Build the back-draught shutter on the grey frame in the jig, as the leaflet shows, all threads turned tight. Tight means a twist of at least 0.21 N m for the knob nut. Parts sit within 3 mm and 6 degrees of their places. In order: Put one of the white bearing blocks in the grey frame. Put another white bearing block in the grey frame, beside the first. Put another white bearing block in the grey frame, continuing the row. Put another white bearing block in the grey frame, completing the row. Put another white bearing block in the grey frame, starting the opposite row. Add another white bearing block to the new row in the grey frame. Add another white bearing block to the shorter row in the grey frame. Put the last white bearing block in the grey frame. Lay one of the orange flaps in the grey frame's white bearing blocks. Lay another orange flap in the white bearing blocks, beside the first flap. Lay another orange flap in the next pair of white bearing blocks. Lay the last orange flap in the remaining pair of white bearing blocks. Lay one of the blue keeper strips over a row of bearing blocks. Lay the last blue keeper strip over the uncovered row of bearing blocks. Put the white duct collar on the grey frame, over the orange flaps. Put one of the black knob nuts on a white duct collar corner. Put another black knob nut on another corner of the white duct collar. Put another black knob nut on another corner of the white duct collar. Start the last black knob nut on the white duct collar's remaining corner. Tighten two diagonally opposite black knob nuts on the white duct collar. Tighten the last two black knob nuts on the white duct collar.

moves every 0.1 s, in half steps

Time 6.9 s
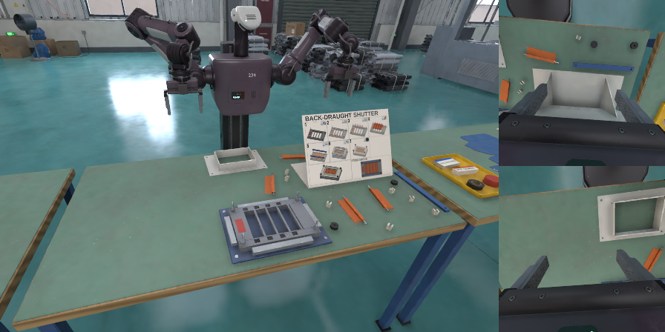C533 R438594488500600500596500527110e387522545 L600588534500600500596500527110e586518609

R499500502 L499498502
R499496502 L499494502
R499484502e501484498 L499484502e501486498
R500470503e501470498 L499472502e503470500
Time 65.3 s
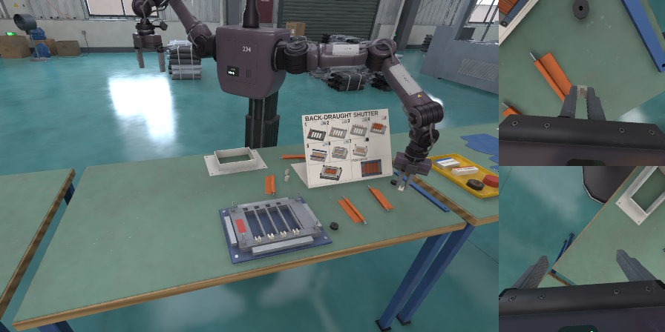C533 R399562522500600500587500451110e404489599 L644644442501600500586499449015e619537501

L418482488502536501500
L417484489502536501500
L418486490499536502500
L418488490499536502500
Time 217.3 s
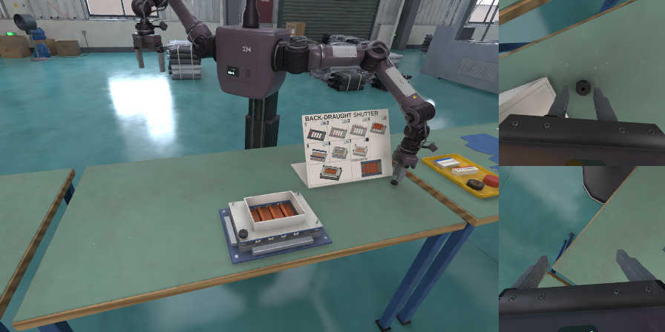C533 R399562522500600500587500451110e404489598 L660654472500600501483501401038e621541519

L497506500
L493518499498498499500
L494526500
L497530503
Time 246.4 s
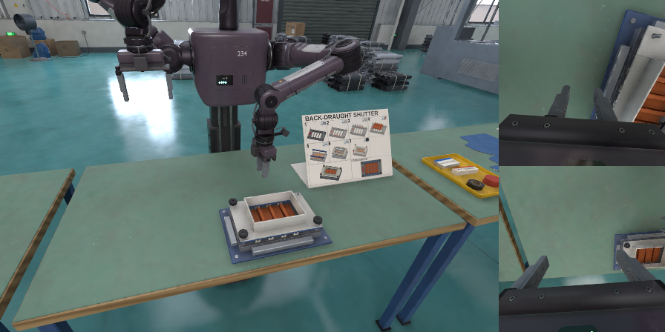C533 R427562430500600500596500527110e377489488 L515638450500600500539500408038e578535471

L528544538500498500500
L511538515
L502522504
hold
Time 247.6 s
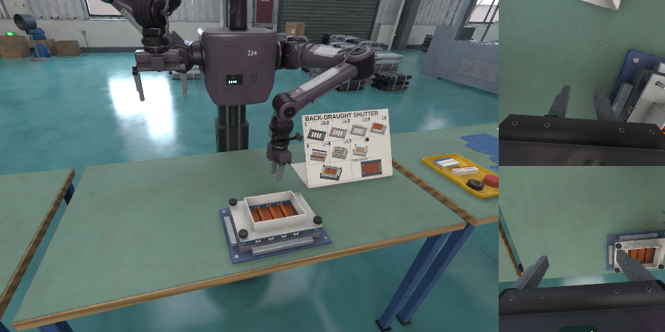C533 R441562434500600500596500527110e391489491 L533646459500600500540500408038e596540477

B499538499
B500523500
B500507500
hold
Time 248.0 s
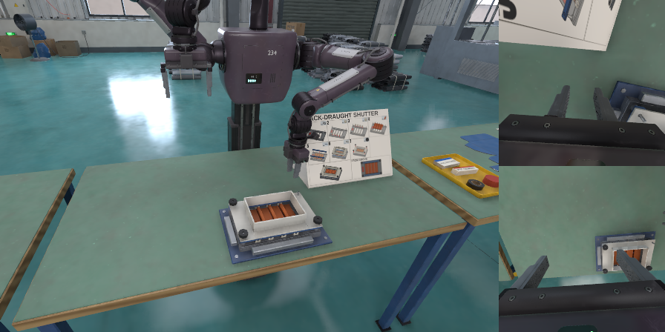C533 R454561438499600500596501527110e402489495 L545646462499600500540500408038e606540479

hold
hold
hold
hold
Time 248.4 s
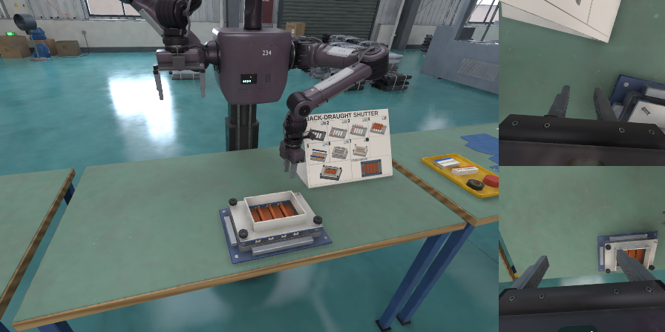C533 R451562437500600500596500527110e401489495 L543646462500600500540500408038e605540479

hold
hold
hold
hold
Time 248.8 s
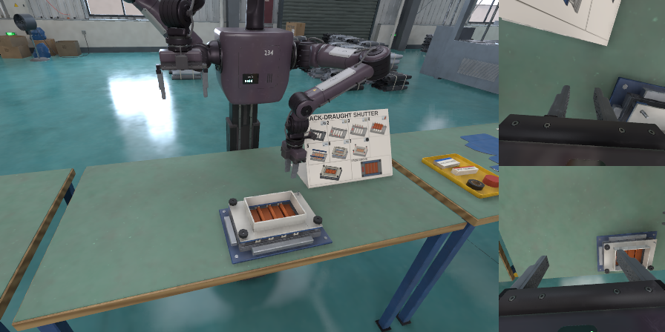C533 R452562437500600500596500527110e401489495 L543646462500600500540500408038e605540479

L504482501
L513466500
L542458494
L571458488
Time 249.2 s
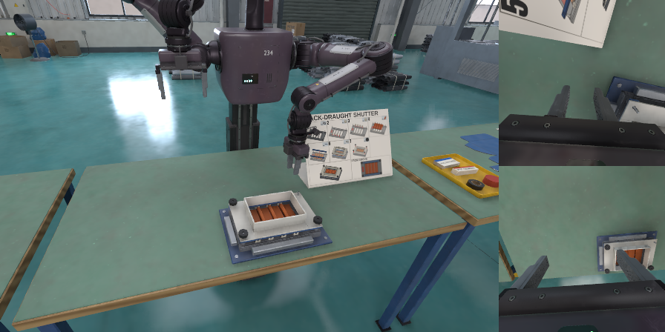C533 R451562437500600500596500527110e401489495 L547640461500600500540500408038e609536483

L594476483
L604500481e550490562
L607514484500502500500e543498558
L607516486
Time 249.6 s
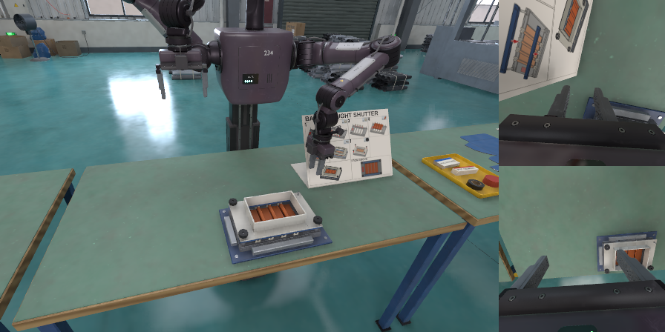C533 R452562437500600500596500527110e401489495 L569638457500600500539500408038e621534497

L606516496e540522564
L607510505e538524570
L609506515e531512569
L608504519e525514566
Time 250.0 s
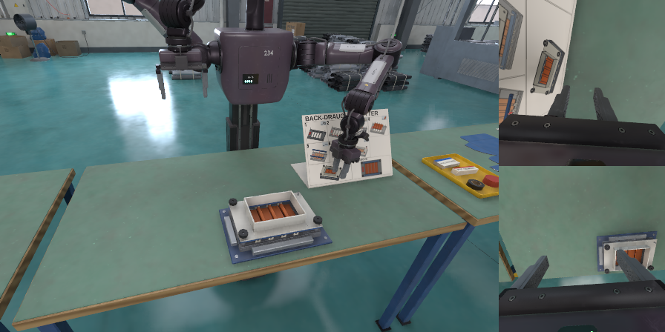C533 R452562437500600500596500527110e401489495 L593641457500600500539500408038e629538513

L604502524e520518565
L603500528
L604496529
L603494533
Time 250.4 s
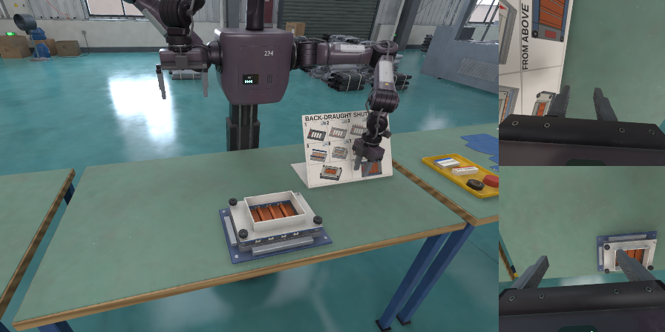C533 R452562437500600500596500527110e401489495 L617641462500600500539500408038e633541528

L601494537
L599492538
L599492541
L598490542
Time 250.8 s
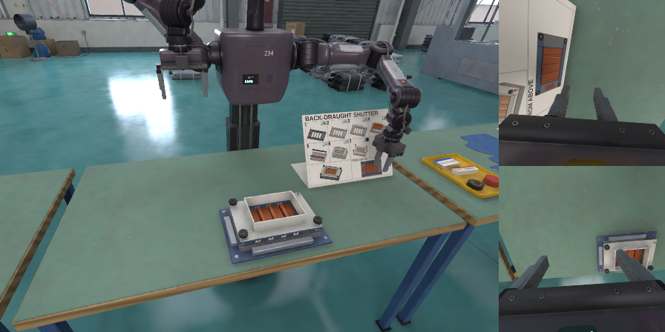C533 R452562437500600500596500527110e401489495 L640640471500600500539500408038e634543539

L596490545e498500524
L593490548e499498520
L591490554
L586490563
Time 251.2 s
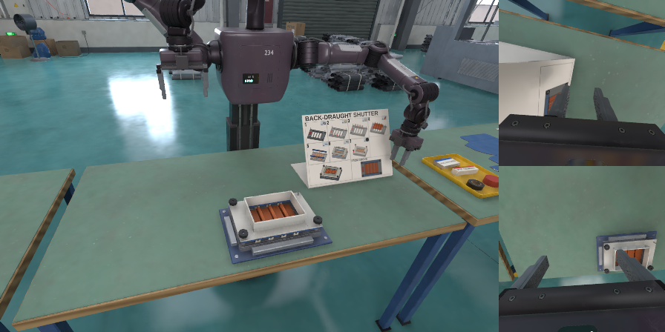C533 R452562437500600500596500527110e401489495 L661639481500600500539500408038e633543545

L578490572500498500500
L567492582
L551494591
L533494600
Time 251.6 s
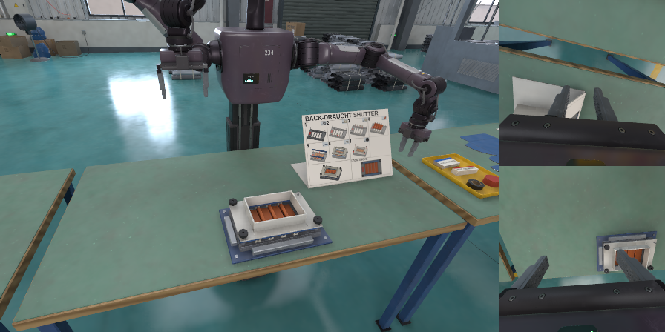C533 R452562437500600500596500527110e401489495 L676637499499600500540500408038e632546554

L509498606
Re504498495 L487500607e471508583
L468502604e467492585
L456502600501498498500e459478584
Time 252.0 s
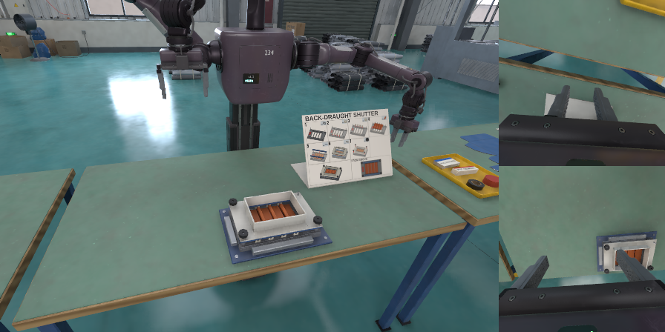C533 R452562438500600500596500527110e401489495 L675638523499600500540500408038e625548572

L444502592e452466580
L437504588e447456573
L434508586e444462565
L433512587499498502500e439478561
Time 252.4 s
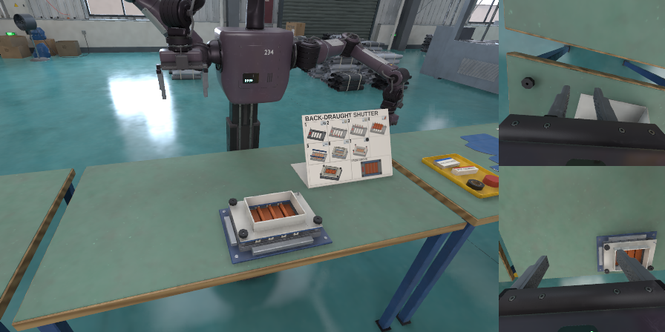C533 R452562437500600500596500527110e401489495 L662639542500600500540500409038e613540589

L436518587e435488560
L437530583e438492550
L442546574e450498536
L452556562500498500500e462506525
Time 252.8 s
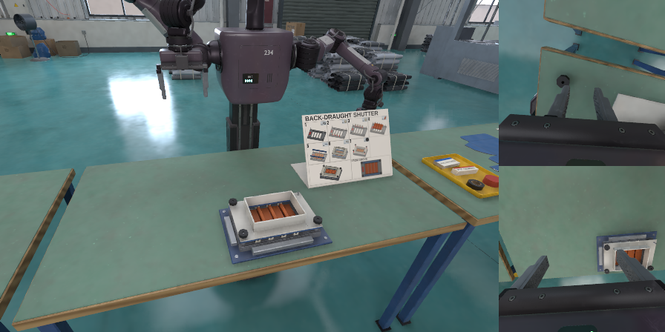C533 R452562438500600500596500527110e401489494 L649646560500600499541500409038e600538600

L470550538
L486538517
L495520506
L499506502
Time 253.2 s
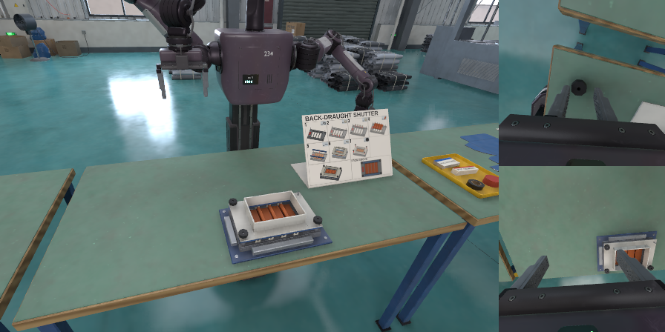C533 R452562437500600500596500527110e402489495 L645655566500600499542499409038e598540601

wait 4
L497498500
hold
L496498502
hold
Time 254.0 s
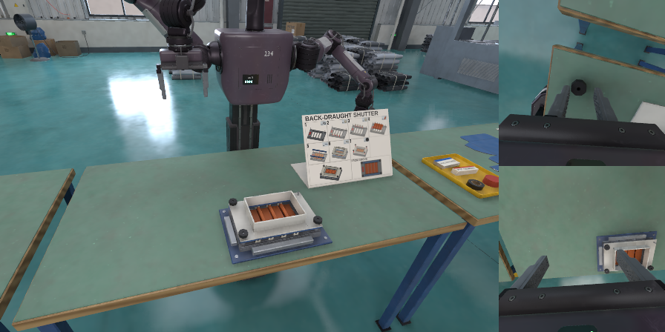C533 R452562437500600500596500527110e402489495 L645655566500600499542500409038e598540601

hold
hold
L496508505501498498500
L491518508
L492526506
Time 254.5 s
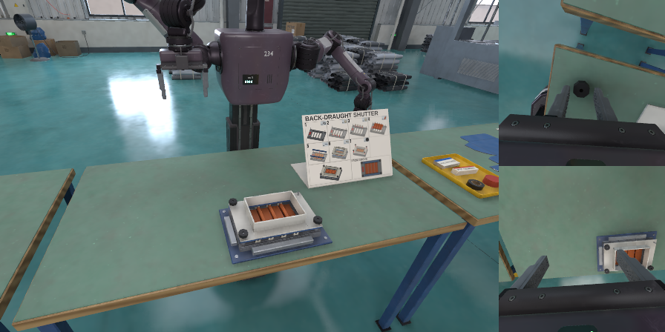C533 R452562437500600500596500527110e402489495 L644658566500600500543500410038e598540601

L497526503
L500516500
hold
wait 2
L496498502500500500462
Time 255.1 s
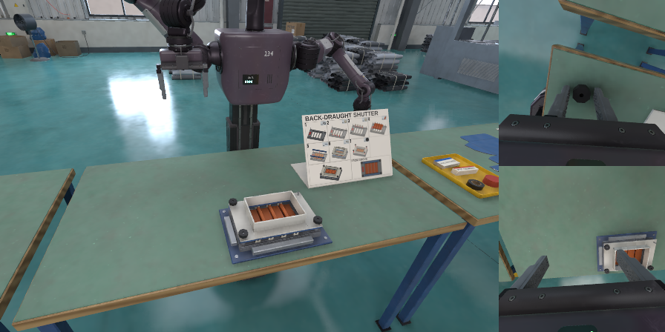C533 R452562437500600500596500527110e402489495 L644661566500600500543500410038e600542601

hold
L499498502
hold
hold
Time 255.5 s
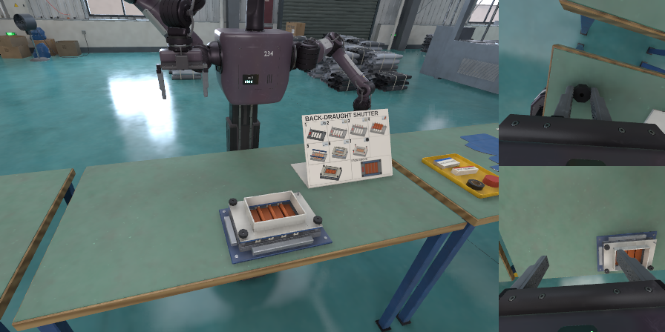C533 R452562437500600500596500527110e402489495 L644661566500600500543500410026e600542601

hold
L501494496
L510486485e505506497
L524476466
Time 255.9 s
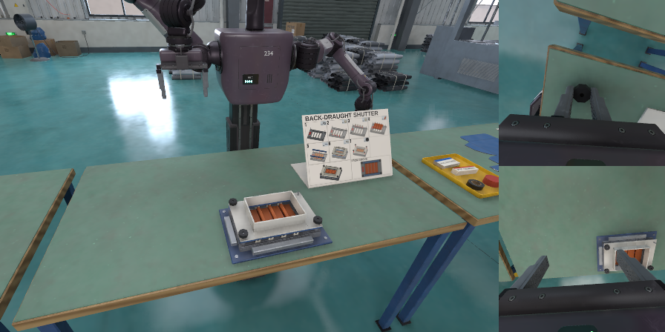C533 R452562437500600500596500527110e402489495 L646659564500600500543500410026e600542600

L541468446500498500500
L553462429
L558460423e552510455
L558460423e550510451
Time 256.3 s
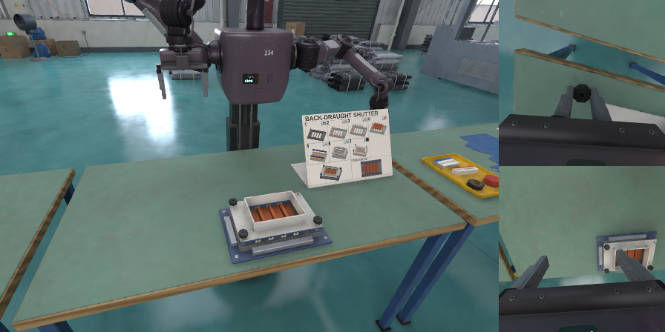C533 R452562437500600500596500527110e402489494 L658651548500600500544500410026e610543593

L557460422e551506447
L555460424e551508444
L554458422e548508438
L548458417e546506434
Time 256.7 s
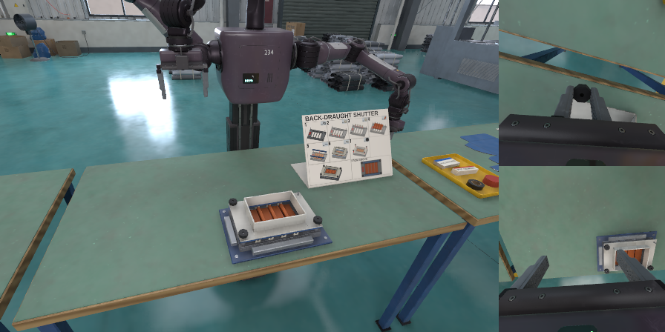C533 R452562437500600500596500527110e401489494 L671642531500600500544500410026e621545580

L543460413
L533464410
L518466405500498500500
L499470404
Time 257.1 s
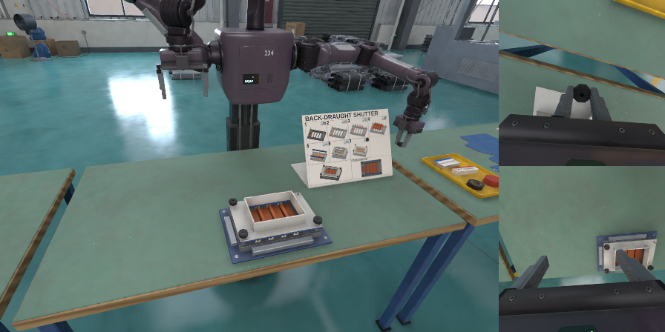C533 R452562437500600500596500527110e401489495 L677635510499600500544500410026e629545564

L479476405
L455484411
L435492423
L420500434500498500500
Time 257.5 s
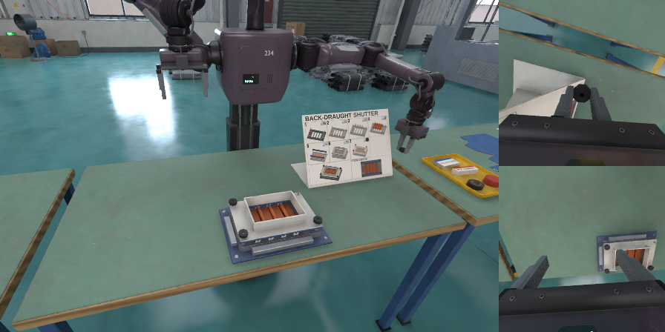C533 R452562437500600500596500527110e401489495 L666632491500600500545500410026e632546554

L412504443
L408504447500498500500
L407504449500496500500
L406502450499496502500
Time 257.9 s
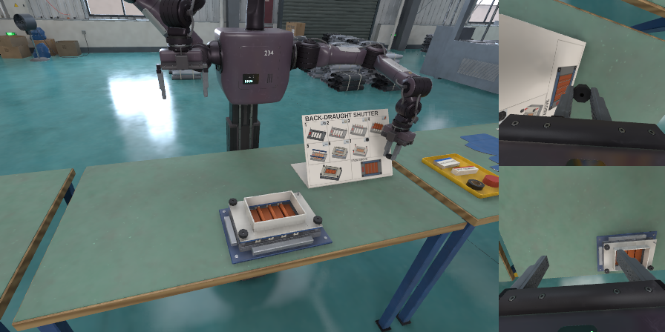C533 R452562437500600500596500527110e401489495 L646634478500600500547500412026e633546549

L404500452499496502500e506498463
L404498452500494500500e505496454
L404496452500494500500e504496446
L404496455500494500500
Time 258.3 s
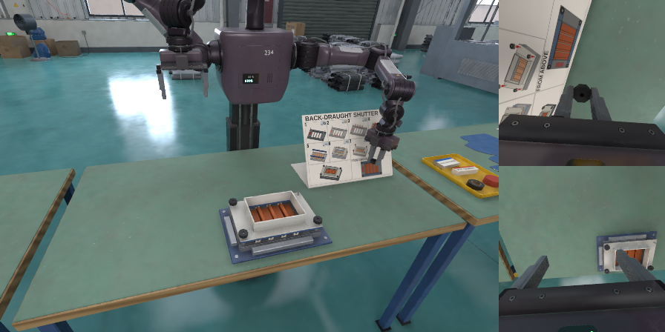C533 R452562437500600500596500527110e401489495 L625633467500600500550500414026e634546539

L403494456500494500500
L403494456500492500500
Re504498495 L403494456499490502500e490490423
Re504498495 L402494458499490502500e482472416
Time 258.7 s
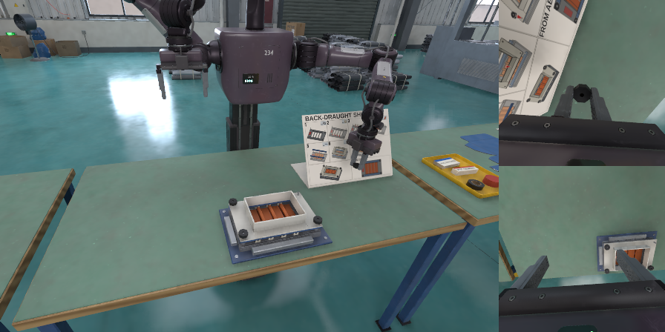C533 R452562437500600500596500527110e401489495 L604633457500600500556500417026e632545524

L403490456500488500500e475464410
L403490459500488500500e466458407
L403490459500486500500e456458407
L405490457500484500500e451474410
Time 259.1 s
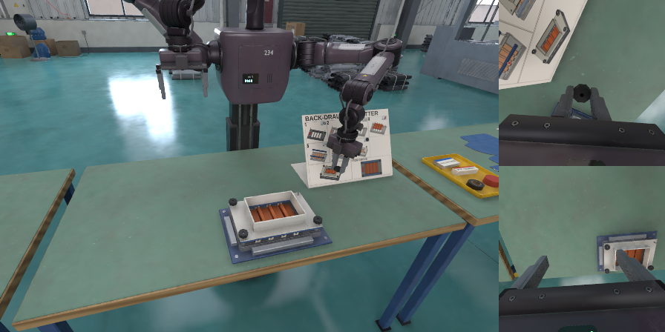C533 R452562437500600500596500527110e401489495 L582631448500600500564500423026e625536505

L405490457499484502500e449490419
L403492459499482502500e443490422
L403496459500482500500e435486423
L405502460500480500500e426492426
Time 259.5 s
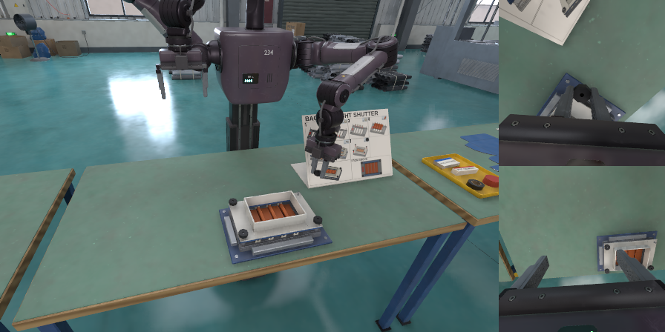C533 R452562437500600500596500527110e401489495 L561630438500600500574500432026e613533487

L408506460499480502500
L425512467499482502500
L455520482500486500500
L481516494
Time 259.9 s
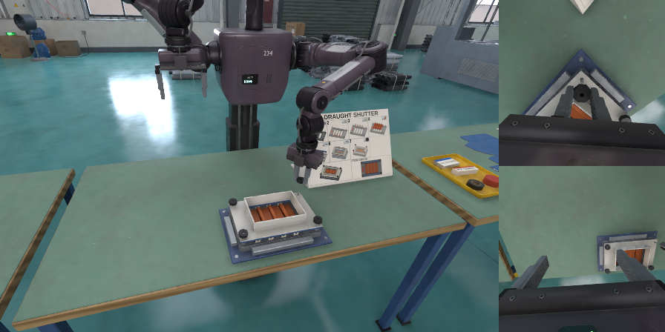C533 R451562437500600500596500527110e401489495 L547634432500600501581500442026e600536476

L496506502497498500500
hold
hold
hold
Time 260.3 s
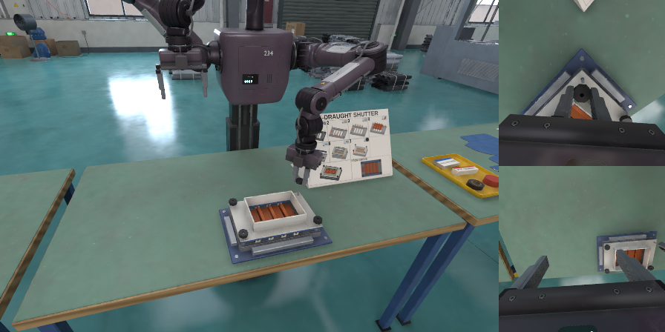C533 R452562437500600500596500527110e401489495 L547634432500600499582500442026e599537475

hold
L502500501
L503500503
L505500504
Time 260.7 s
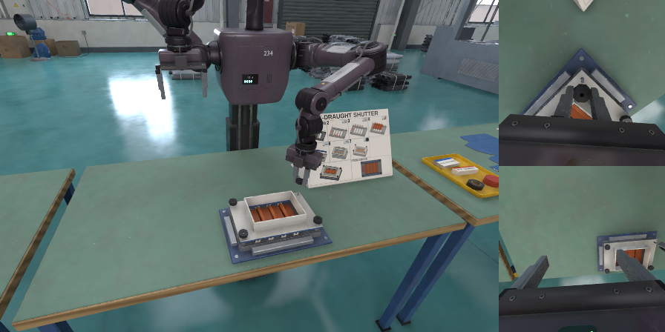C533 R451562437500600500596500527110e401489495 L547634432500600500582500442026e599537475

hold
hold
hold
L502512501
L502528501502500501500
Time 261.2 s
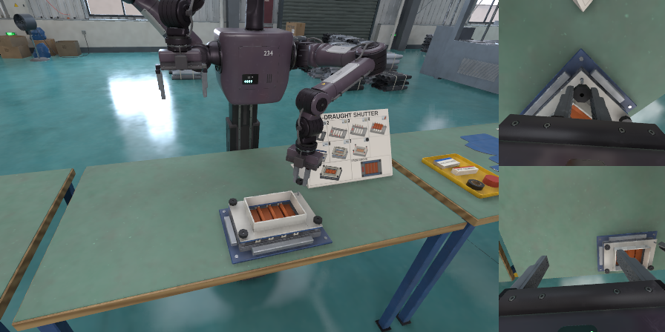C533 R451562437500600500596500527110e401489495 L547635432500600500582500442026e600537475

L502536501
L501534498
L502526501
L500518503
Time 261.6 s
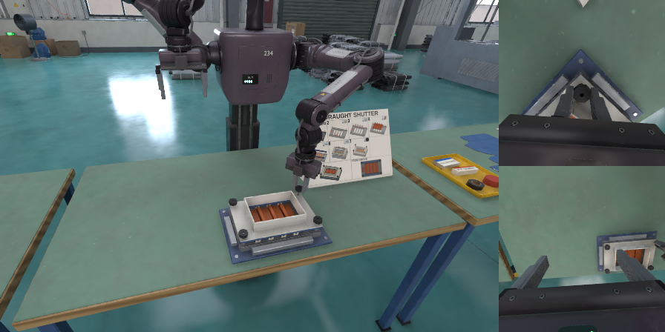C533 R452562437500600500596500527110e401489495 L547643431500600500582501442026e599542474

L500516503
L500516503
L500510503
hold
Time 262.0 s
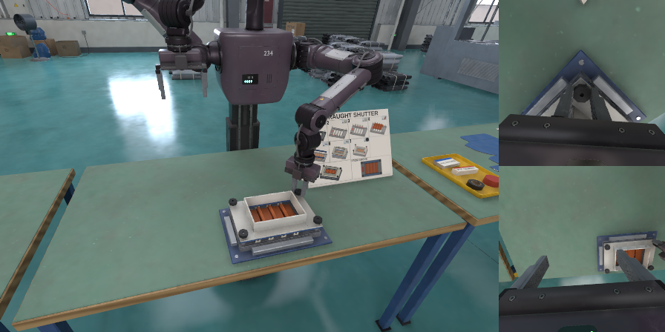C533 R451562437500600500596500527110e401489495 L547646431500600500582500442026e598544474

hold
hold
R499498502
R494498498498500496500
R490500494497498495500
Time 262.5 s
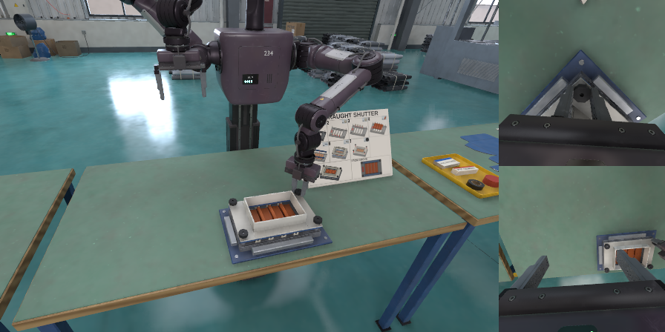C533 R451562436502600499596498527110e400490495 L547646431500600500582500442026e598544474

R484500491497498492500
R479500487495498490500e483514507
R475502486496496489500e481516510
R473506485495496488500e475524508
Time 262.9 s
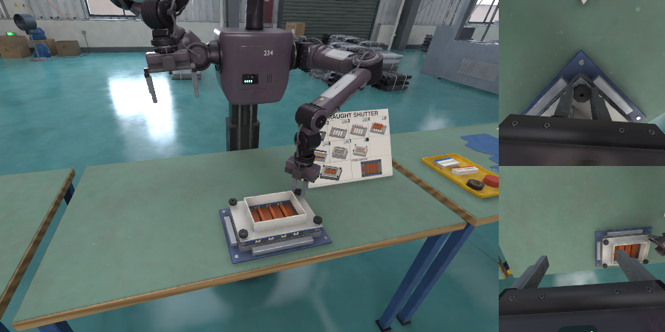C533 R445563433510599497595491530110e396494498 L547646431500600500582500442026e598543474

R470510482493496486500e469532508
R469514481492494485500e469538508
R467520480493490483500
R469526481492488482500
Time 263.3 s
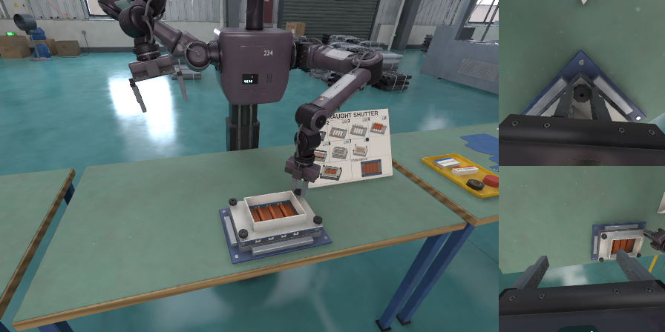C533 R438567428523597493591481536110e388503500 L547646431500600500582500442026e598544474

R473532479492488482500
R479540482490486484500e470558495
R484550481490482484500e471566488
R493558481490478484500e474570481
